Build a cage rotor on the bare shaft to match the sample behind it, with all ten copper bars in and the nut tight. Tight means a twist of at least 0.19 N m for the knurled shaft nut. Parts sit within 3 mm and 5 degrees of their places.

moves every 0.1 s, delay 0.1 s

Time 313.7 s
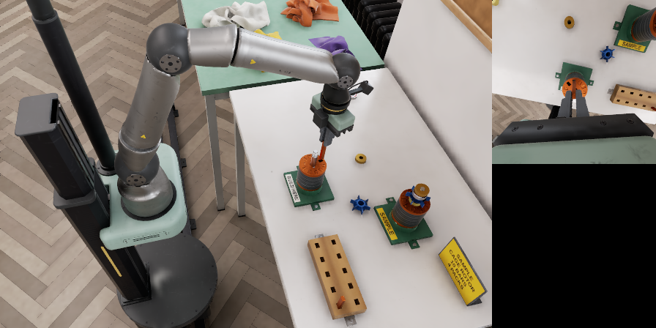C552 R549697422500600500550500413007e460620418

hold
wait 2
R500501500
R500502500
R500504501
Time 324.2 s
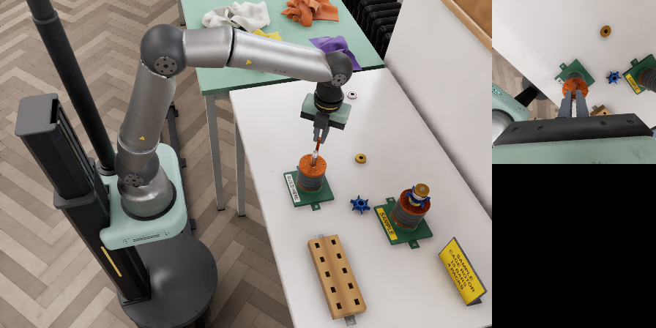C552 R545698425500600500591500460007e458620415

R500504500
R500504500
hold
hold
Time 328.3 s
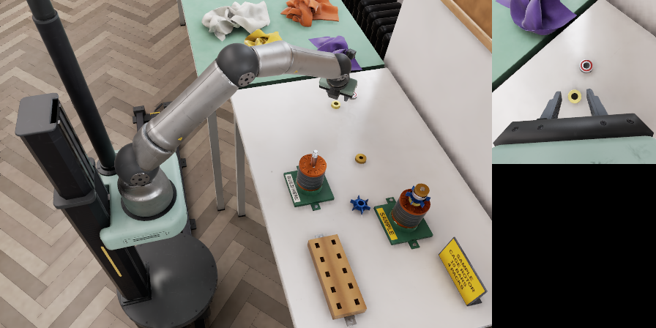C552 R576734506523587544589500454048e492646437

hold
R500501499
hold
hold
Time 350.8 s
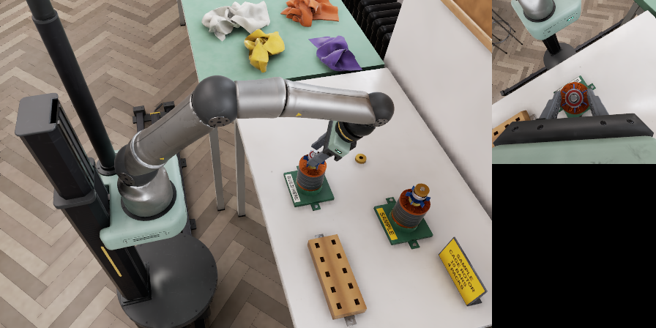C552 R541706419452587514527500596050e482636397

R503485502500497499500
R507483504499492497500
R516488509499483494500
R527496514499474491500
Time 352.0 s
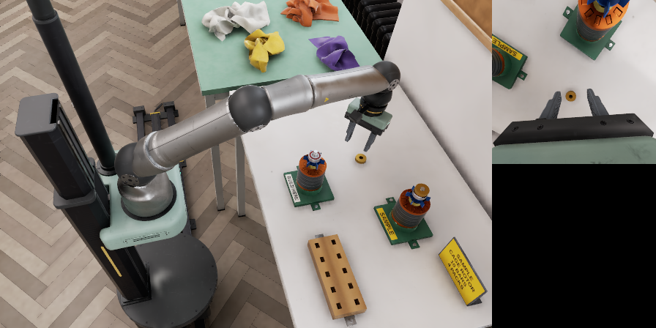C552 R579721440494600493418499558050e499651407

R519541512506483496500
R509531506503491498500
R503517503
R501507500
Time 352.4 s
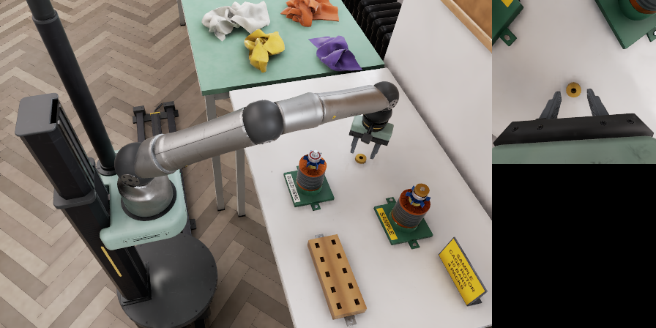C552 R586737444499600500407500537050e506661406

hold
hold
hold
R500504500
R500509500
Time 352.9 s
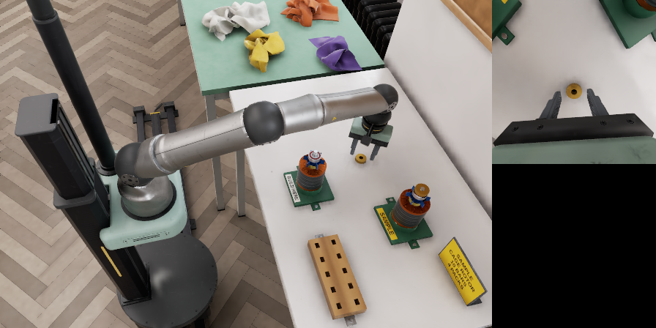C552 R586737444500600500407500537050e506662406

R500513500
R500513500e503507495
R500509500e502505496
hold
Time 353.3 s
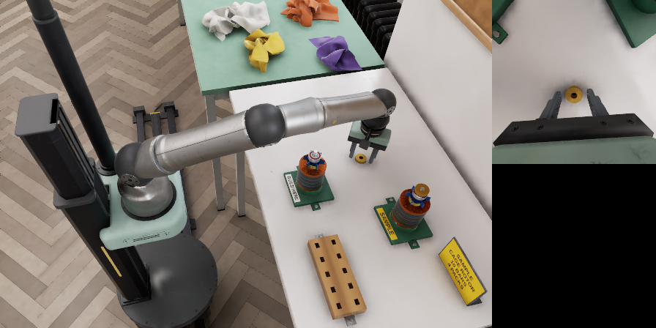C552 R586743444500600500407500537050e507664405

R500500500
R500500500500500500460
R500500500500500500460
R500500500500500500465
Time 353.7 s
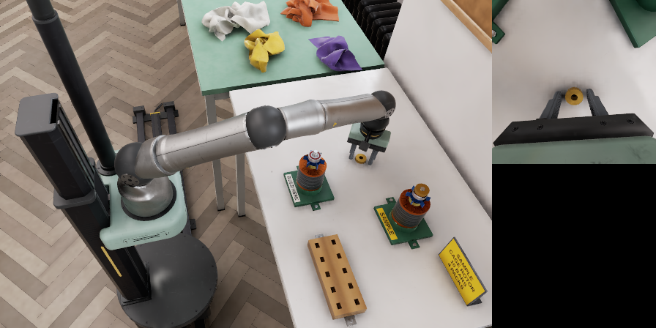C552 R586743444500600500407500537033e507664405

hold
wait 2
R500495500
R498488499500498500500
R492475496500492500500
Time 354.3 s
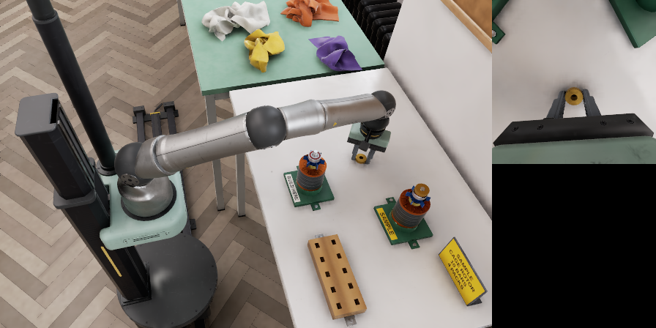C552 R586742444500600500407500537033e507664405

R485463491500485500500
R474454484500475500500
R465452479500467500500
R460452476500462500500e463465468
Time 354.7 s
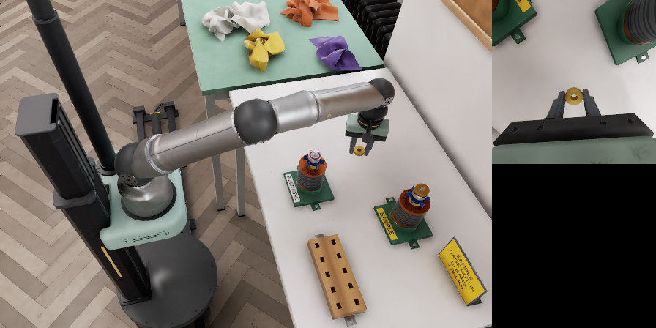C552 R579728440500600500401500515033e500653400

R459452476500460501500
R459452475500459501500
R459454476500460501500
R462462478500463501500
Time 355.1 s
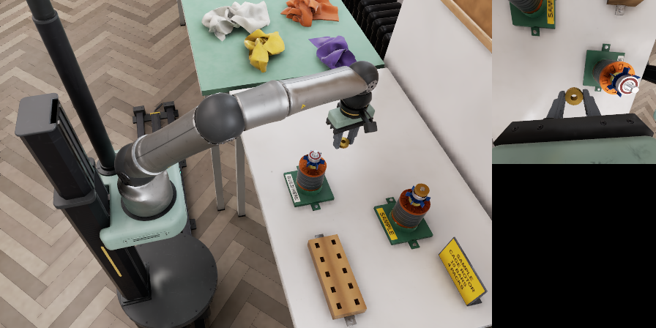C552 R559704428501600500414501450033e477635385

R466472481500467501500e467486481
R473487484500474501500
R480499487500480501500
R488507493500487501500
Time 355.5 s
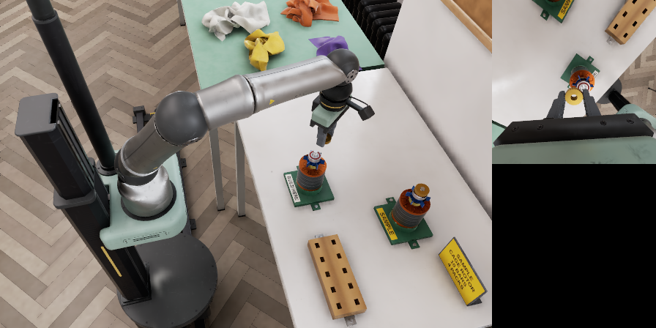C552 R546694421501600500444500417033e465631378

R493511496500493500500
R497509498500497500500
R499505499500499500500
R500504500
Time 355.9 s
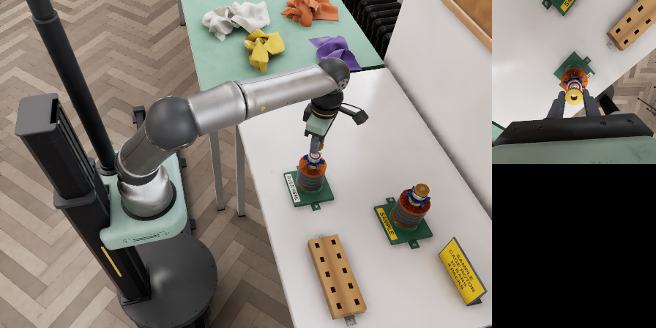C552 R543698419500600500453500412033e463631376

R500503500
R500502500
hold
hold
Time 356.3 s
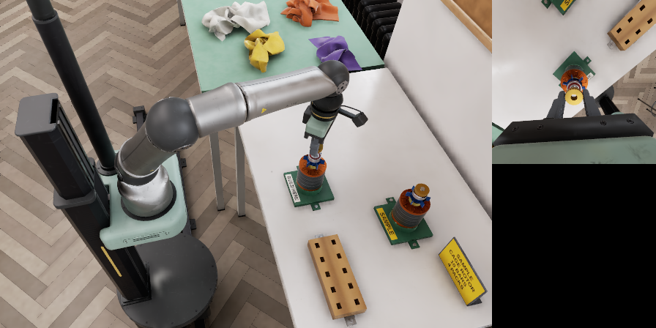C552 R543699419500600500453500412033e464631376

hold
R500500500
R500502500
R500505500
R500505500
R500505500
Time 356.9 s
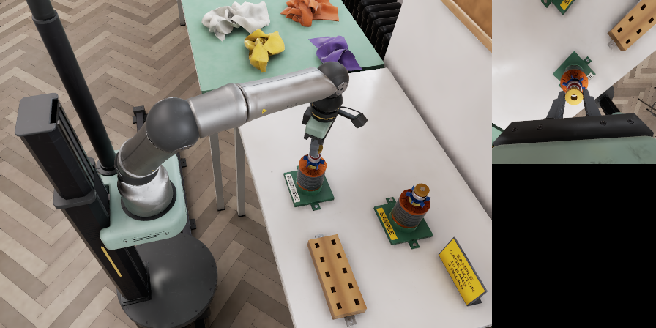C552 R543701419500600500453500412033e464631376

R500505500
R500505500
R500505500
R500505500
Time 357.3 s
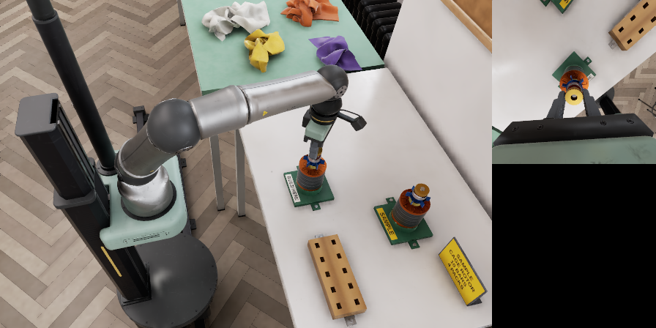C552 R543703419500600500453500412033e464632375

R500505500
R500500500
hold
hold
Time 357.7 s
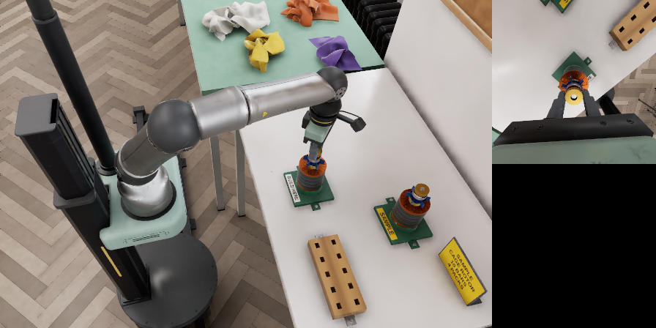C552 R543703419500600500453500412033e464632375

hold
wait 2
R500500501500508500500
R500499500500519500500
R500500500500533500500
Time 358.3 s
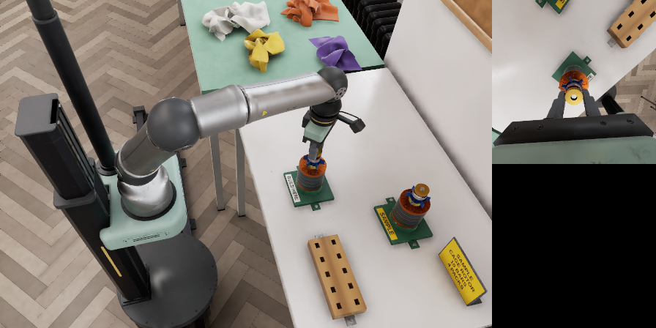C552 R543703419500600500445500416033e464631376

R500500500500546500500
R500500500500552500500
R500500500500552500500e494490519
R500500500500553500500
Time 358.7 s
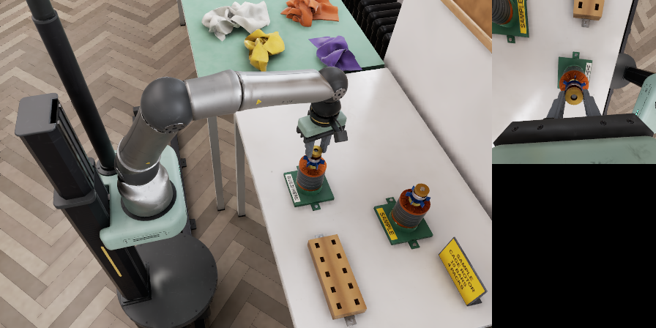C552 R543703419500600500402500480033e461625386

R500500500500553500500
R500500500500553500500
R500500500500553500500e496495513
R500500500500553500500
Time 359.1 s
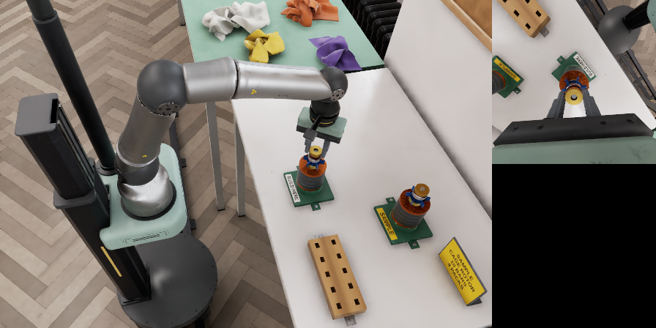C552 R543703419500600500413500549033e459623392

R500500500500553500500
R500500500500553500500
R499500500500553500500
R499500500500553500500e498498508
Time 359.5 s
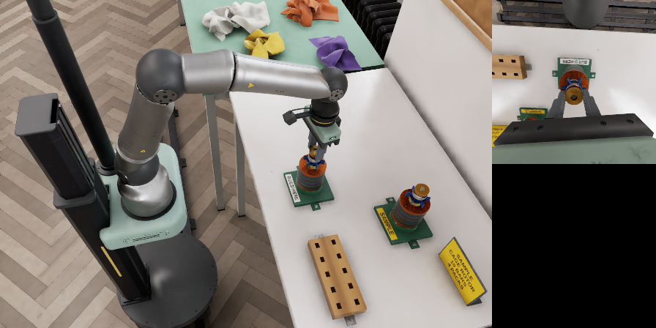C552 R543703419500600500476500597033e458621398

R499500500500552500500
R499500500500553500500
R499500500500553500500
R499500500500553500500
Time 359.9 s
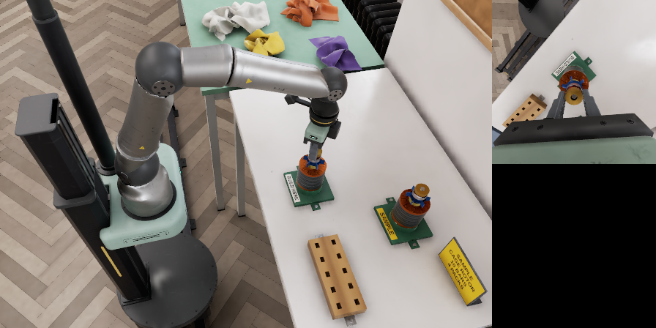C552 R543704419500600500553500585033e457620402

R499500500500553500500
R499500500500553500500
R499500500500553500500e499500503
R499500500500553500500
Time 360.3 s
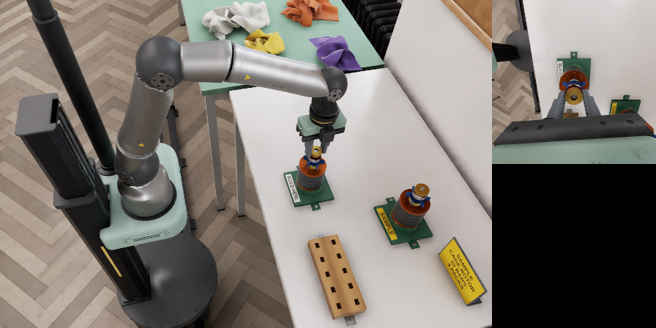C552 R543704419500600500600500509033e457620406

R499500500500553500500
R499500501500553500500
R500500501500553500500
R500500501500553500500
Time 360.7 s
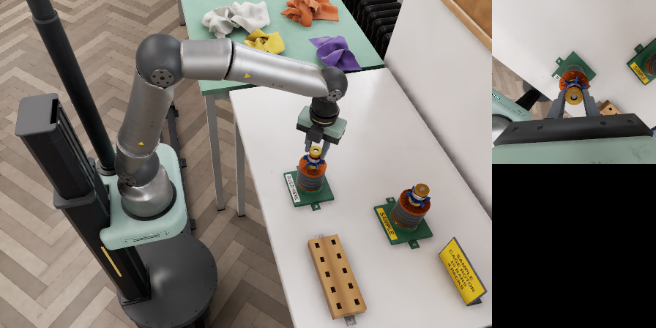C552 R543704419500600500575500434033e457619408

R500500500500550500500
R500500501500538500500
R500500501500525500500
R500499501500512500500
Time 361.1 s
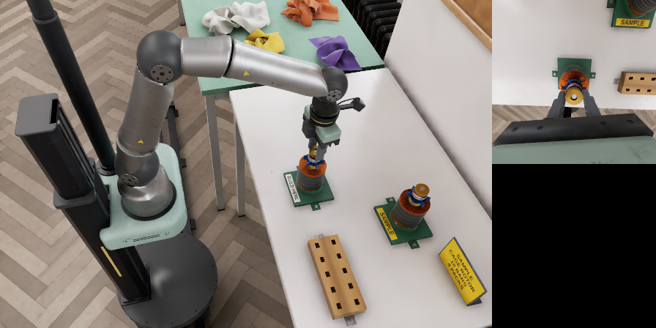C552 R543704419500600500526500403033e456619410

hold
R500499501500500500500
hold
R500500501500500500510
R500500501500500500507
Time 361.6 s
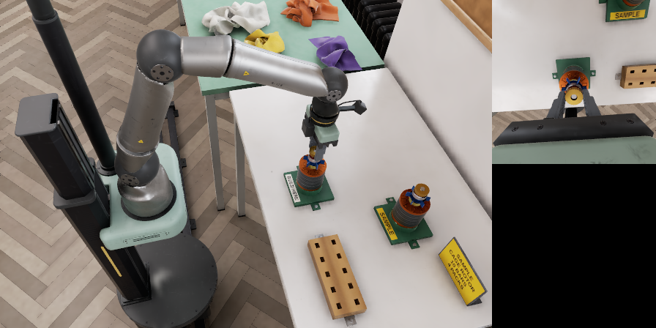C552 R543704419500600500523500403033e456619410

hold
hold
R500500499500498500500
R500500499500491500500
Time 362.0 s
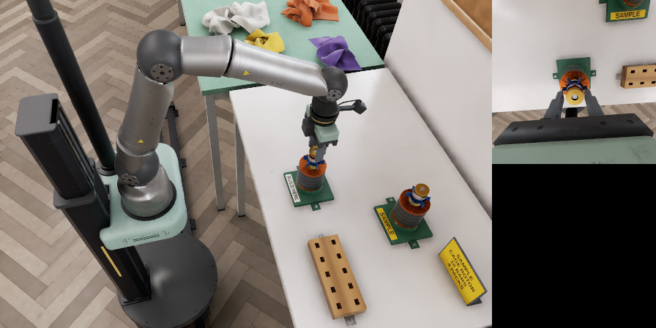C552 R543704419500600500523500403040e456619410

R500500500500482500500
R500500500500468500500
R499500500500455500500
R499500500500450500500
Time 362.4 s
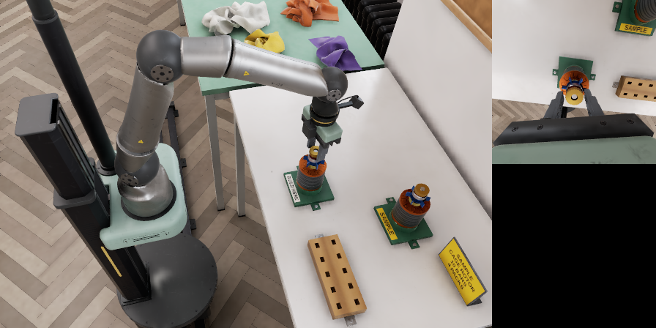C552 R543704419500600500549500413040e456619410

R500500500500449500500
R500500500500448500500
R500500500500447500500
R500500500500447500500
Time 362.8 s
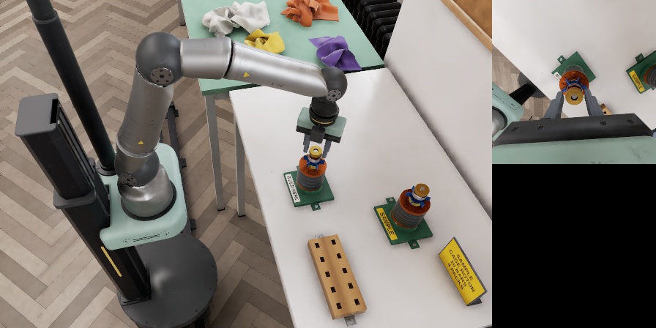C552 R543704419500600500598500483040e456619408

R500500499500448500500
R500500499500448500500
R500500500500448501500
R500500500500448501500
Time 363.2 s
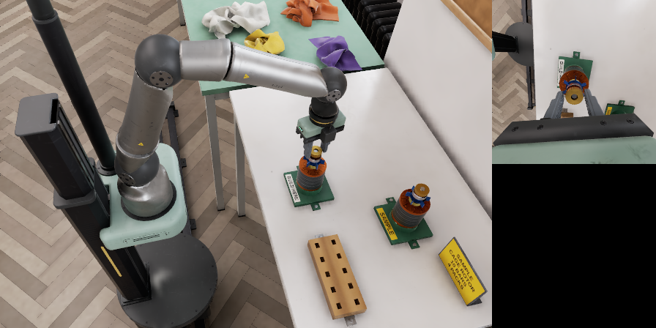C552 R543704419500600500581500558040e457620406

R500500500500448500500
R500500499500448500500e501501491
R500500500500448500500
R500500500500448500500
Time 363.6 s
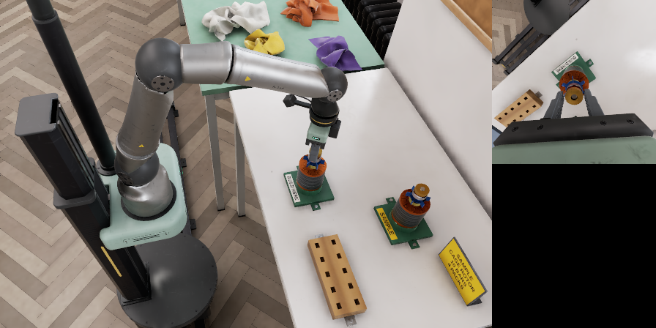C552 R543704419500600500515500599040e457620403

R500500501500448500500
R501500500500448500500e502502490
R500500500500448500500
R500500500500448500500
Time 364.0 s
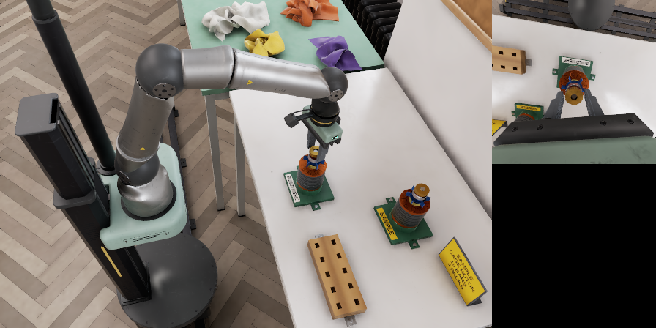C552 R543704419500600500440500580040e458621399

R500500500500448500500
R501500500500448500500e503504487
R500500500500448500500
R500500500500448500500
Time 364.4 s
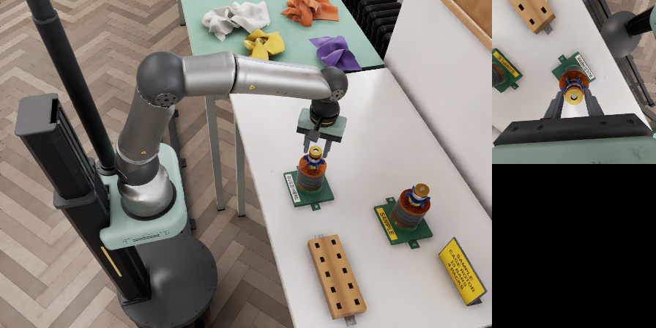C552 R543703419500600500403500522040e459622395

R500500500500449500500e503505485
R500501500500449500500
R500501500500451500500
R500500501500462500500
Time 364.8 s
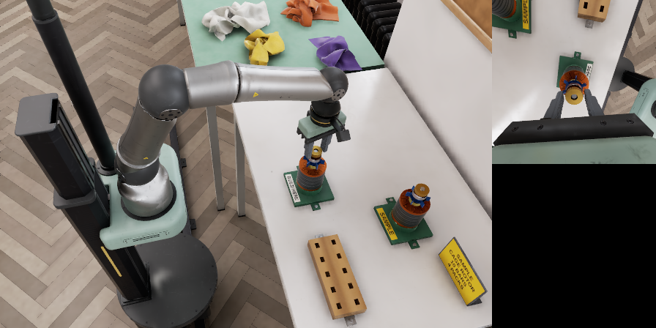C552 R543704419500600500421500439040e461625387

R500500500500476500500
R500500500500489500500
hold
hold
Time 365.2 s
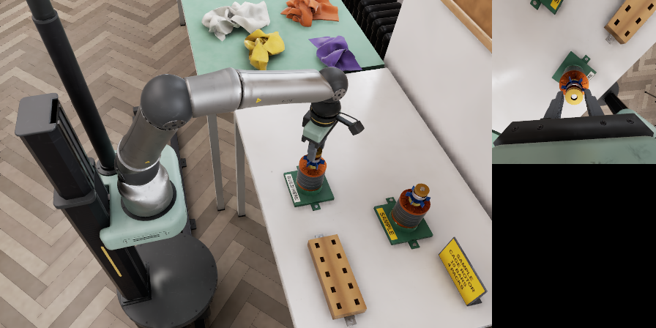C552 R543704419500600500444500417040e461626385

R500500500500500500460
hold
hold
hold
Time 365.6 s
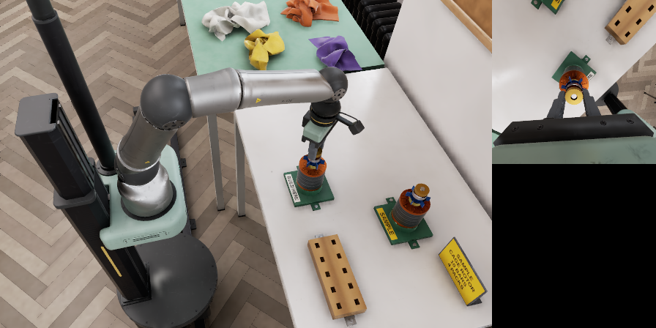C552 R543704419500600500444500417033e461626385

R500500501500501500500
R500500501500508500500
R500500500500517500500e498498503
R500500500500531500500
R500500500500544500500
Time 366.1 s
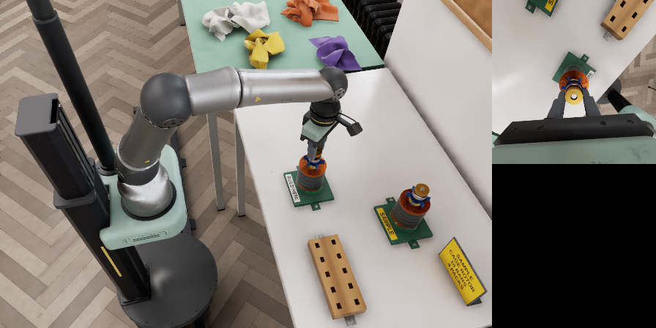C552 R543704419500600500429500429032e460625388

R500500500500550500500
R500500500500551500500
R500500500500551500500
R500500500500551500500e497497511
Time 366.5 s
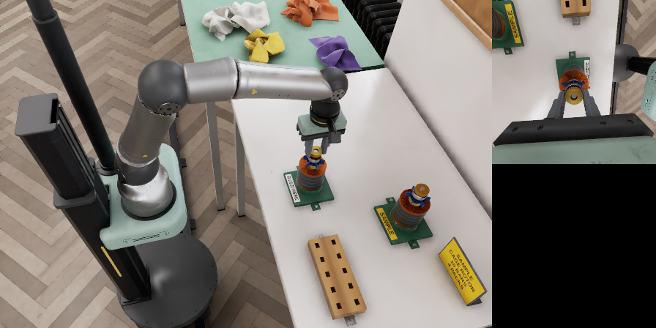C552 R543704419500600500400500497032e459622395

R500500500500551500500
R500500500500551500500
R500500499499551500500
R500500499500551500500
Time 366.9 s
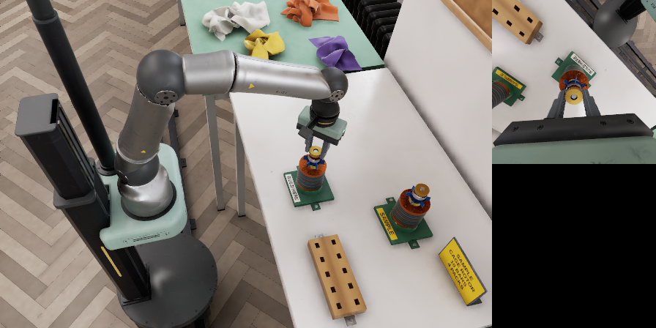C552 R543704419500600500427500568032e458621400

R500500499500551500500
R499500500499551500500e498498506
R499500500499551500500
R499500500500551500500
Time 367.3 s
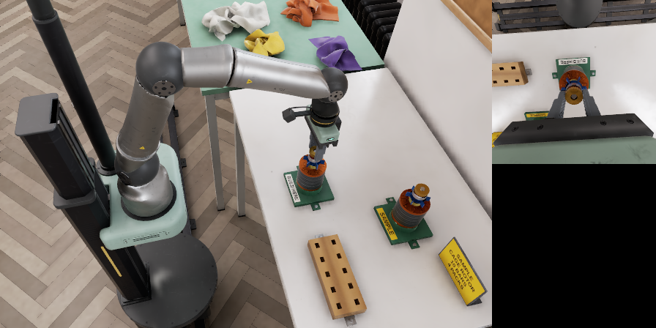C552 R543704419500600500496500600032e457620403

R499500500500552500500
R499500500500551500500
R499500500500551500500
R499500500500551500500
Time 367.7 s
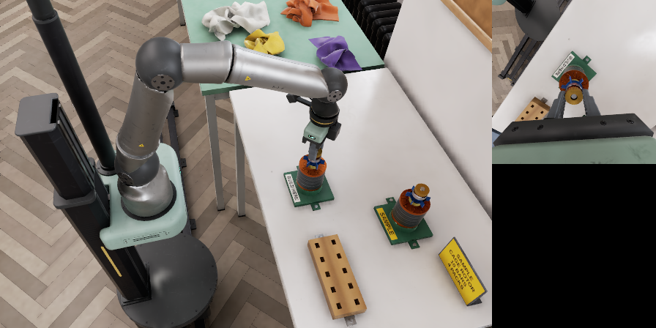C552 R543704419500600500568500574032e457619406

R499500500500551500500
R499500500500551500500
R499500500500551500500e500500502
R499500501500551500500
